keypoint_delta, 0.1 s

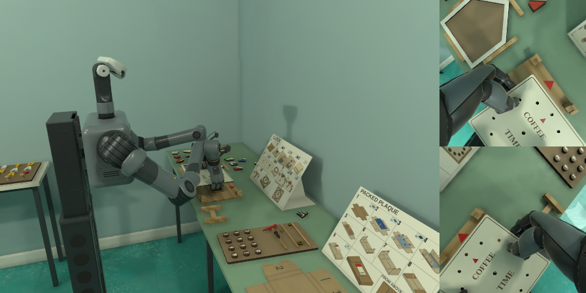R -31 714 1563, -17 70 69, 28 71 -65, 8, tips 17 39 123, 25 66 124, 6 60 125, -14 63 121. L -64 716 1728, 30 70 -65, 16 -71 -69, 8, tips 17 -37 122, 25 -64 124, 6 -58 125, -14 -60 121. Base. Camera 830, -1 32 95, 100 2 0

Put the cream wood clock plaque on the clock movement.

R485509521507506496502494506t501503499i500497500m500495498r500499500 L493510520494505504497494494t500497499i500503500m500505497r500502499 B500500500
